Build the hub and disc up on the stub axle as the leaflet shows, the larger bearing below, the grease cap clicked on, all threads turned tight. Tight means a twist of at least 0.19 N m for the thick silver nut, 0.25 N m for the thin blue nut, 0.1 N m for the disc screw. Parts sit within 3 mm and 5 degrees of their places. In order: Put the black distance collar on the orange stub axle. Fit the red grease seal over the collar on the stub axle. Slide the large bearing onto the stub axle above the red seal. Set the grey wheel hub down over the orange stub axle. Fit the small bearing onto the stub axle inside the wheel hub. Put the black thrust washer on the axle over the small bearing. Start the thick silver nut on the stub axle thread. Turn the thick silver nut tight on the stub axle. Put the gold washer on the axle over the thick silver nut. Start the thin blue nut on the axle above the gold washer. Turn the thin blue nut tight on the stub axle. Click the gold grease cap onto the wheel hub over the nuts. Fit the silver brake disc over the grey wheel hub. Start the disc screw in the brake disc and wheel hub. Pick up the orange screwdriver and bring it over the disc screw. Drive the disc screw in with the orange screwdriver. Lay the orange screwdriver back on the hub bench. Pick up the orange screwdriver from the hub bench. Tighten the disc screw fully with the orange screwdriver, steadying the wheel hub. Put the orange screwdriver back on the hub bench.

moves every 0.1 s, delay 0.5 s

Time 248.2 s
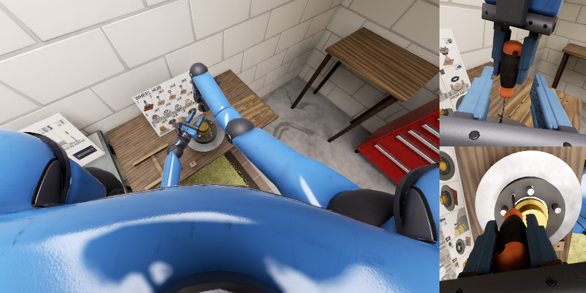C567 R478665381502600502561500421034e515606310 L471657366543500590590501457046e444647234

R501502500501558500500
R501503501500558501500
R501503501500557500500
R500503500500558500500
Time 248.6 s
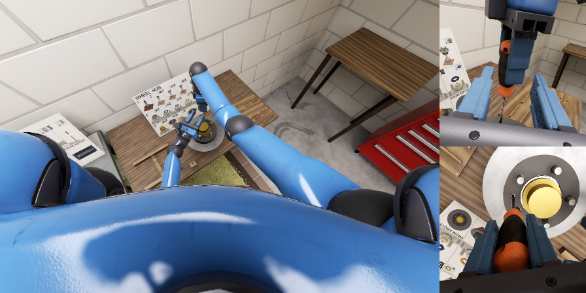C567 R478665381502600500469500405033e514604311 L471657366543500590590501457046e444647234

R500503500501558500500
R501503500501558500500
R501503500500558500500
R501503501500558500500
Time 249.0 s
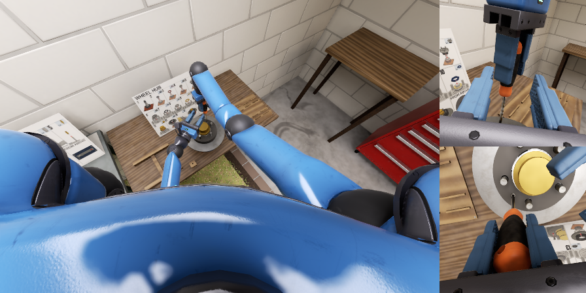C567 R478665381501600499412501453033e515603311 L471657366543500590590501457046e444647234

R501503500500558500500
R501503500501559500500
R501503500500559500500
R501503500500559500500
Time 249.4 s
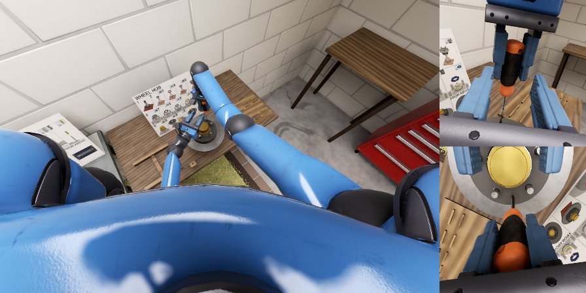C567 R478665381500600498412501548033e515604311 L471657366543500590590501457046e444647234

R500503500500559500500
R500503500500559500500
R501503500500556500500
R501503499500536500500
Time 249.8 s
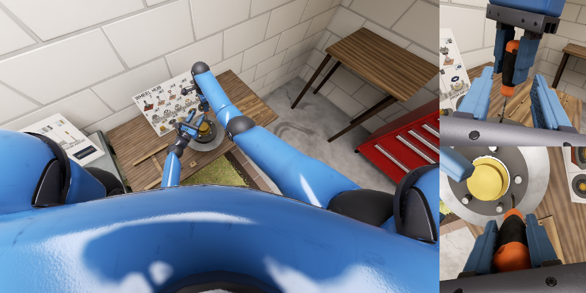C567 R478665381499600499480500598034e516605311 L471657366543500590590501457046e444647234

R501503499500515500500
hold
hold
R499497500500502500500
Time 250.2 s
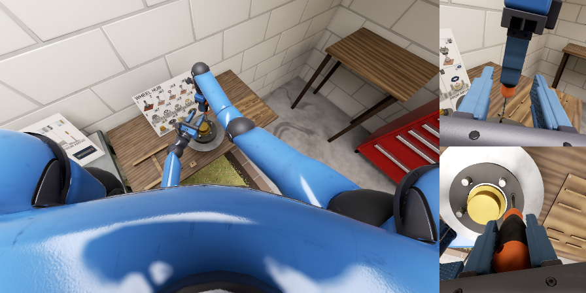C567 R478665381498600501561500579033e516607310 L471657366543500590590501457046e444647234

R499492500499498499500
R500491500499478499500
R500494500500455500500
R501499499500444500500
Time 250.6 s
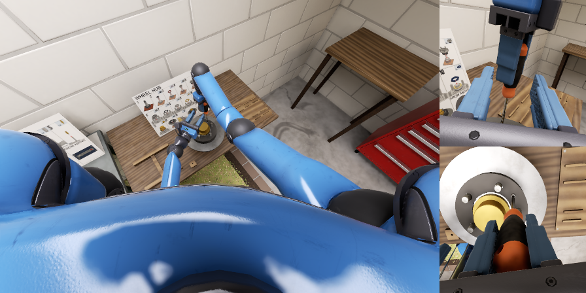C567 R478665381499600501576500565033e516607310 L471657366543500590590501457046e444647234

R501499499500443500500
R500499500500443500500
R500500501499443500500
R500500501499443500500
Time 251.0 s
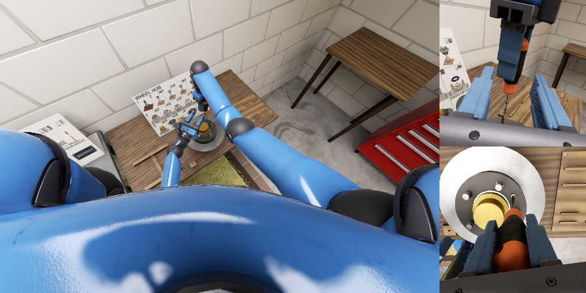C567 R478663381500600501558499582033e516606309 L471657366543500590590501457046e444647233

R500500500500443500500
R500499499500443500500
R500499499500442500500
R499499500500442500500
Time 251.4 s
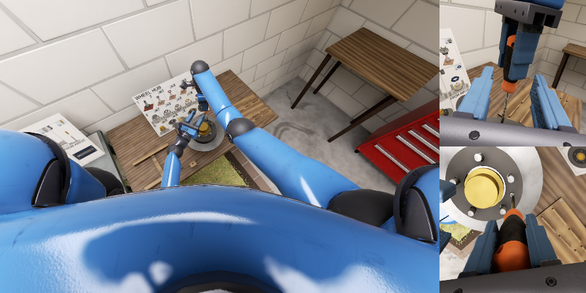C567 R478663381500600501474499597033e515606310 L471657366543500590590501457046e444647234

R499500500500443500500
R500500500500443500500
R500500500500442500500
R500500499500443500500
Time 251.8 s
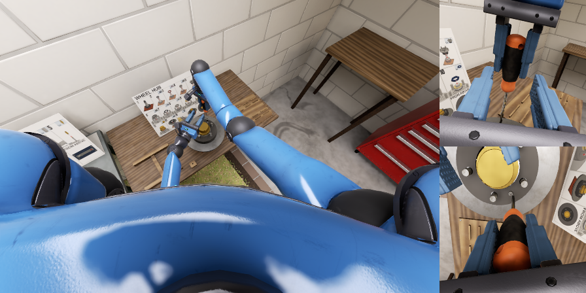C567 R478663381500600500409500542033e515605310 L471657366543500590590501457046e444647234

R500500499500443500500
R500500499500443500500
R500500500500443500500
R500500500500443500500
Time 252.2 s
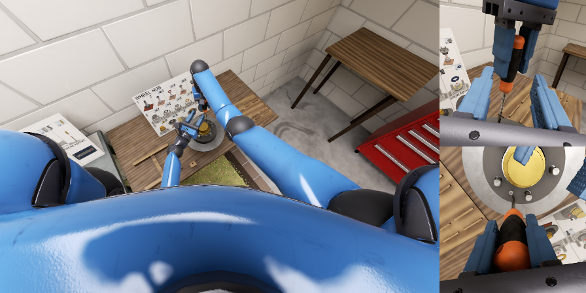C567 R478663381500600499410500457033e515605310 L471657366543500590590501457046e444647234

R500501500500442500500
R500501499500442500500
R500501499500447500500
R500500500501468500500
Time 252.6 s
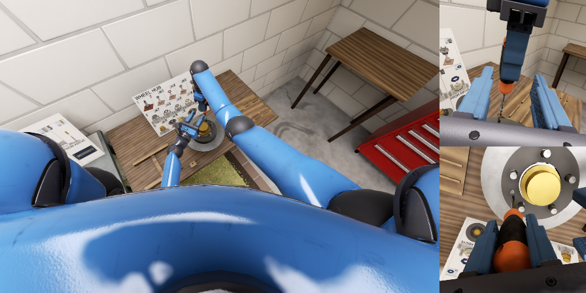C567 R478663381500600500475500403033e515605310 L471657366543500590590501457046e444647234

R501500500500489500500
R501500499500498500500
hold
hold
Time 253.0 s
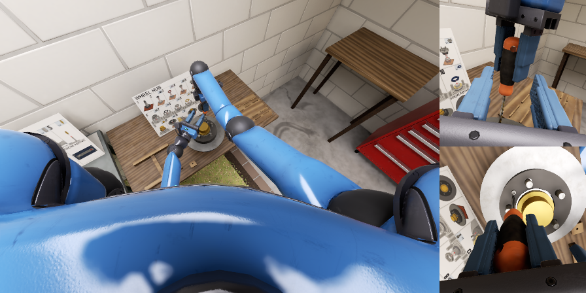C567 R478664381501600500559500419033e515605310 L471657366543500590590501457046e444647234

R499502500
R499505500500503500500
R500505500500516500500
R500505500500530500500
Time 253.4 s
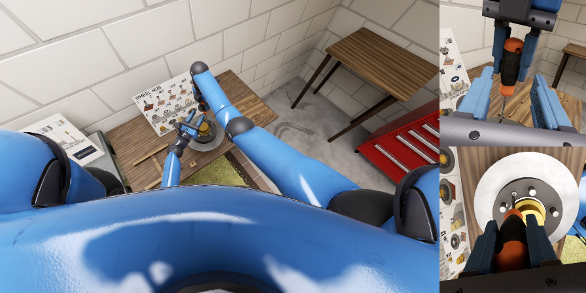C567 R478664381501600501573500432033e515606310 L471657366543500590590501457046e444647234

R500505501499536500500
R500505501499534500500
R500505500500521500500
hold
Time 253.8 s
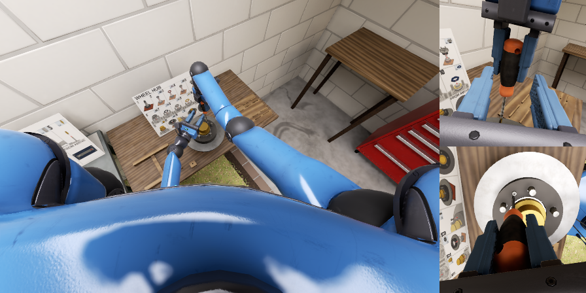C567 R478664381501600501569500428033e515605311 L471657366543500590590501457046e444647234

hold
R500501500501523500500
R500502500500546500500
R500502501500553501500
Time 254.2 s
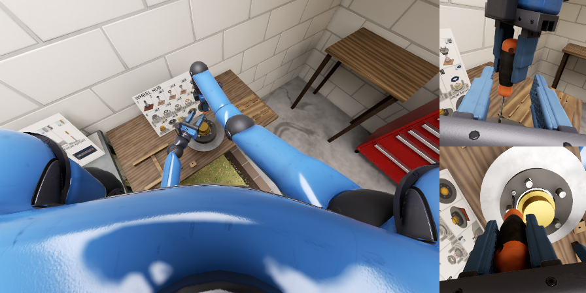C567 R478665381501600499528499404033e515604311 L471657366543500590590501457046e444647234

R500502501501554501500
R500502501501554500500
R500502502501554500500
R500502502501554500500
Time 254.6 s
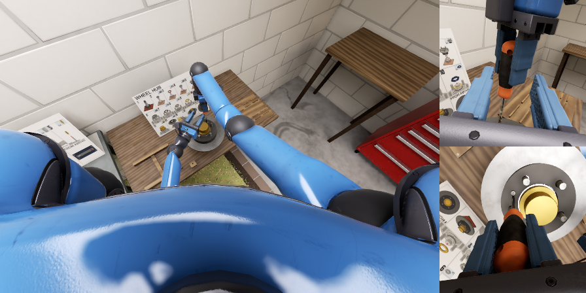C567 R478665381501600499502499400033e515604311 L471657366543500590590501457046e444647234

R500502501501550500500
R500502500500531500500
R501502501500511500500
hold
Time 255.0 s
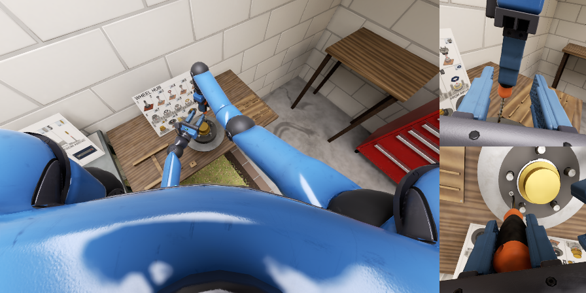C567 R478665381500600499428499430033e515604311 L471657366543500590590501457046e444647234

hold
R500502500500510500500
R500502500500518500500
R500502500500513500500
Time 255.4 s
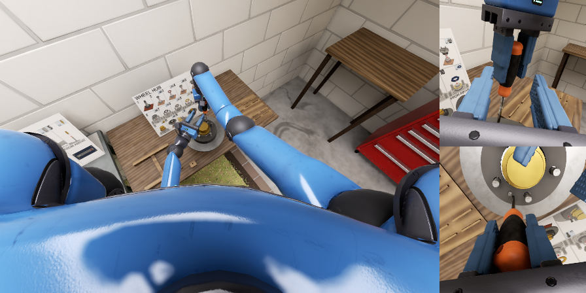C567 R478665381499600499402499481033e515605311 L471657366543500590590501457046e444647234

hold
hold
R501502500500511500500
R500502500500521500500
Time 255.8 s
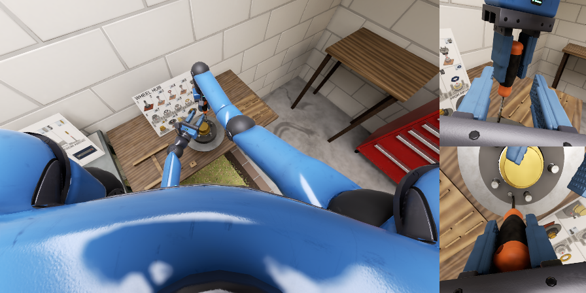C567 R478665381499600499400499492033e515605311 L471657366543500590590501457046e444647234

R500502500500516500500
hold
hold
R501502501500515501500
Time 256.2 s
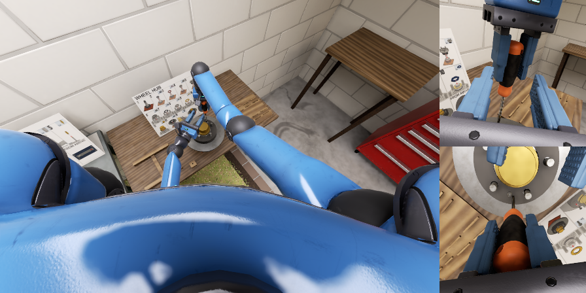C567 R477665381499600499400499502033e515605311 L471657366543500590590501457046e444647234

R501502501500528501500
R500502500500521500500
R500502500
hold
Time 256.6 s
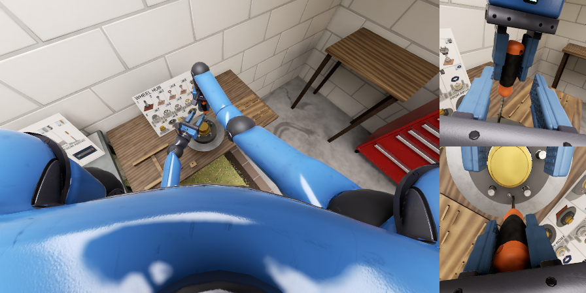C567 R477665381499600499402499520033e515605311 L471657366543500590590501457046e444647234

hold
R501502500500524500500
R501502501500545501500
R501502501500532500500
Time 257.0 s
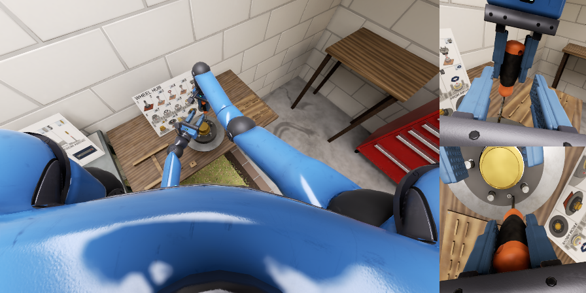C567 R477665381498600500411498546033e516605311 L471657366543500590590501457046e444647234

R500502500500511500500
hold
hold
R500502500500513500500
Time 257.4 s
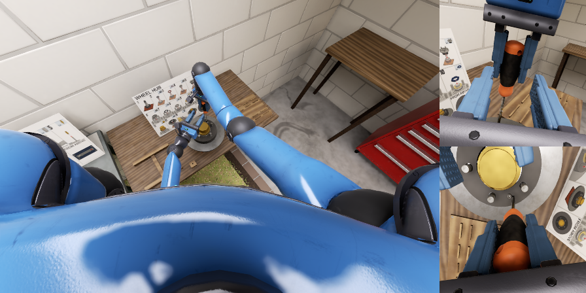C567 R478665381497600500419498559033e516606310 L471657366543500590590501457046e444647234

R500502500500526500500
R501502500500531500500
R501502500500529500500
R501502500500518500500
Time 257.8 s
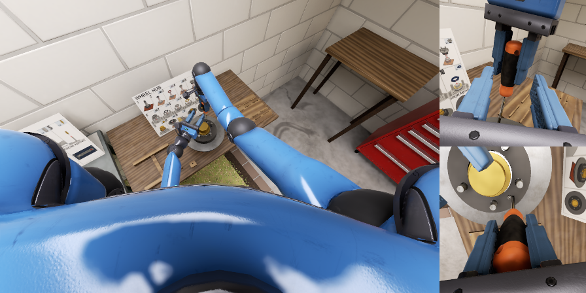C567 R478665381497600500439498579033e516606310 L471657366543500590590501457046e444647234

hold
hold
R500502500500510500500
R500502500500518500500
